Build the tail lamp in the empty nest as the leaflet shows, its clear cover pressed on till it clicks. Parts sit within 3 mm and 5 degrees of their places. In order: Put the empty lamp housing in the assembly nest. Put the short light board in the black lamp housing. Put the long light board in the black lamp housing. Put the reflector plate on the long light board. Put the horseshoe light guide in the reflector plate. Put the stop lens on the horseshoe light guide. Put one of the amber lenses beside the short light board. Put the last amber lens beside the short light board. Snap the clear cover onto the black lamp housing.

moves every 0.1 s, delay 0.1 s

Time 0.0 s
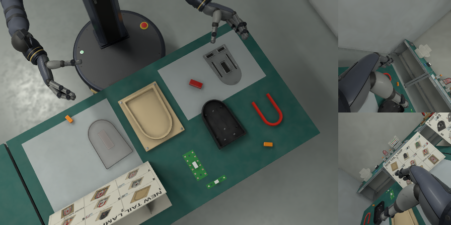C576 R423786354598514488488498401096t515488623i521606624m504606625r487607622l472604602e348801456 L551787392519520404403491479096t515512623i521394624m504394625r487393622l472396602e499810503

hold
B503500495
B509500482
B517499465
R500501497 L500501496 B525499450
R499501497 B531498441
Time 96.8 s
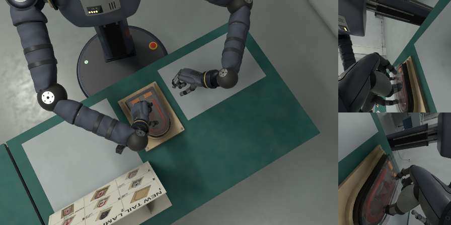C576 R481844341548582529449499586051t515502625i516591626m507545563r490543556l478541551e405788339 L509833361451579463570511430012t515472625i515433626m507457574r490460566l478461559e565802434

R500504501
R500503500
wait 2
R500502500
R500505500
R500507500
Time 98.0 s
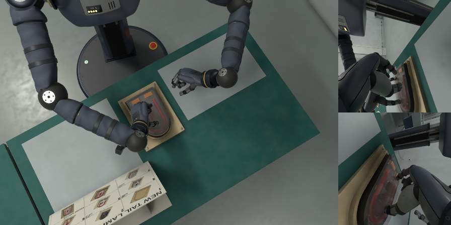C576 R481846340549582529449499586051t511502624i512591625m507545563r490543556l478541551e405790340 L509833361451579463570510430012t515472625i515433626m507457574r490460566l478461559e565802434

R502516502
R503517502
hold
R503518503
hold
R503518503499499501500
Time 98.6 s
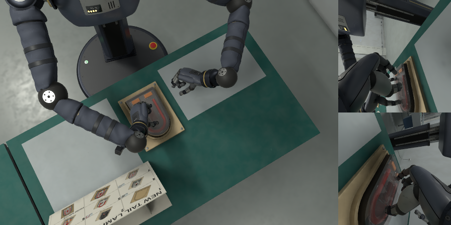C576 R481846340550581530450499586051t510502624i512592625m507545563r490543556l478541551e405790340 L509833361452579463570510430012t515472625i515433626m507457574r490460566l478461559e565802434

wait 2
R503513503t504513501i503487501
R503509503t501502500i501498500
R503505502t500499500i500501500
R502502502t500497500i500503500
R502499502t500496500i500503500
R501495502t501494500i500506500m500499502r500499501l500499501
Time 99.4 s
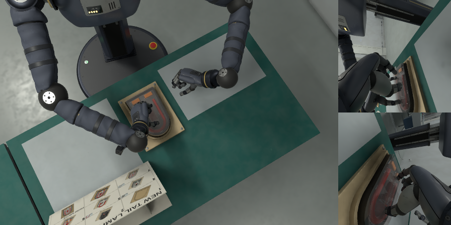C576 R481846340549582529449499586055t510500624i511594625m507545563r490543556l478541551e405790340 L509833361451579463570511430012t515472625i515433626m507457574r490460566l478461559e565802434

R500482501t503493500i502506500m500499505r500499502l500499504
R498470501t504495500i503504500m500498507r500498506l500499503
R492463505m500499507r500499504l501499506e484484491
R485462511t502500500m500500506r500499507l501499504e474484490
R475467520r500499505l501499504e464490492
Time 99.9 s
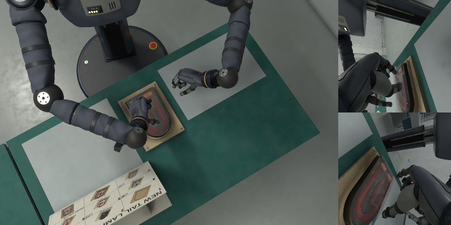C576 R479832342549582529449500586064t514492624i514600625m507543571r490541561l478540556e398784336 L509833361451579463570511430012t515472625i515433626m507457574r490460566l478461559e565802434

R468473525t501500500m500500503l500500502e458494495
R469480523
R476488519r500500501l500500501
R486501512
R494510505
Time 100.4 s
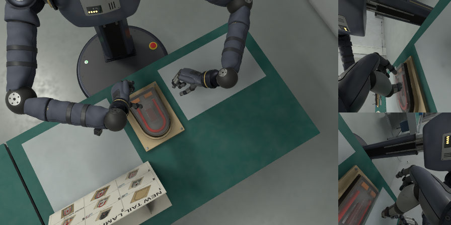C576 R465821354549582529449500586064t515493624i514600625m507543574r490540566l478539559e380782335 L509833361451579463570511430012t515472625i515433626m507457574r490460566l478461559e565802434

R498509502
R499504501
hold
hold
hold
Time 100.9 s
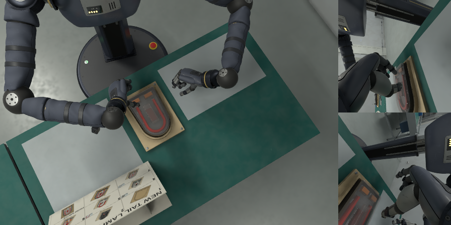C576 R464824354549582529449500586064t515493624i514600625m507543574r490540566l478539560e380784335 L509833361451579463570511430012t515472625i515433626m507457574r490460566l478461559e565802434

R501500499
R506503495
R514508490
R525516482499500501500
R532522475
R531526476499501501500e541502504
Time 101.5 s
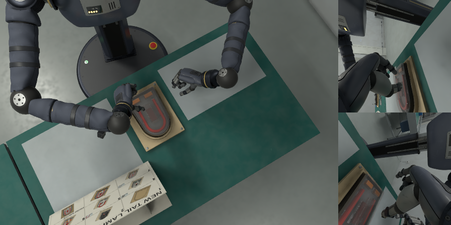C576 R470827350548583529449500586064t515493624i514600625m507543574r490540566l478539560e388785335 L509833361451579463570511430012t515472625i515433626m507457574r490460566l478461559e565802434

R524527481499501501500
R515520488
R507514494
R502513497498500500500
R500515499t501506501i501494501
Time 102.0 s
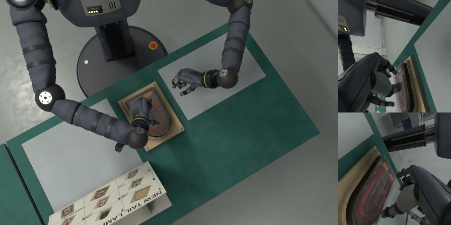C576 R481839341547583529449499586064t515493624i514600625m507543574r490540566l478539560e404787338 L509833361451579463570511430012t515472625i515433626m507457574r490460566l478461559e565802434

R500512500i500493501
R500508500t500506500i500494500
R500505500t500504500i500496500
Rt500503500
Ri500497500
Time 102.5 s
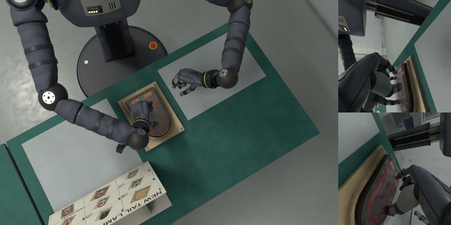C576 R481845341547584528449500586054t515499624i515593625m507543574r490540566l478539560e405789339 L509833361451579463570511430012t515472625i515433626m507457574r490460566l478461559e565802434

R499500501t500508501i500491501m500500498r500500498l501500498
Rt500514501i501486501m500500497r500500497
Rt500516501i501486501m500500497l501500497
R499501501i501486500m500500497r500500497l501500497
Rm500500497r500500497
Rm500500497r500500497l500500498
